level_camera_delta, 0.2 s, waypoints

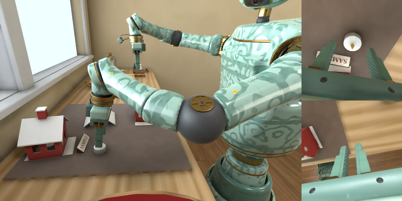R -64 171 907, 6 100 0, -11 1 99, 15. L -151 319 460, -12 99 -1, 10 0 -99, 58. Base. Camera 382, 1 38 93, 100 -3 0

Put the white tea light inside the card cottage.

R500500500 L497518499500500500503 B500500500
